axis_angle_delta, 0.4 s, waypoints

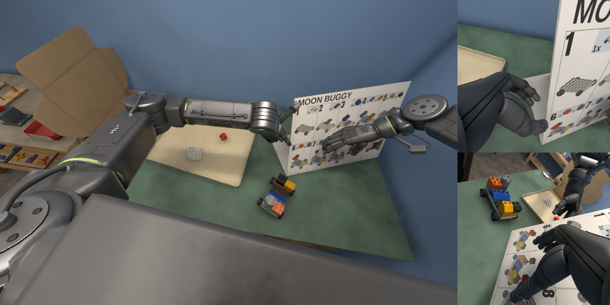R 469 -289 138, 0 0 -100, -11 99 0, 80, tips 13 -7 104, 18 85 106, 3 85 106, -11 86 102, -23 82 89. L 471 -109 141, -8 -74 -67, -78 -37 50, 31, tips 12 -18 104, 20 -60 105, 5 -62 105, -8 -34 55, -18 -33 50. Camera 120 14 581, 50 12 -86, 23 -97 0

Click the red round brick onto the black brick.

right position: 0.0 0.0 0.0; gripper: 8.0; thumb: 0.0 0.0 0.0; index: 0.0 0.1 0.0; middle: 0.0 0.0 0.0; ring: 0.0 0.0 0.0; little: -0.1 0.3 -0.2
left position: -0.4 -2.9 -2.5; rotation: 0.40 -0.79 0.46 0.1; gripper: 2.2; thumb: 0.1 -0.6 -0.1; index: 0.0 0.5 -0.1; middle: 0.0 0.4 -0.1; little: 0.0 0.0 0.0
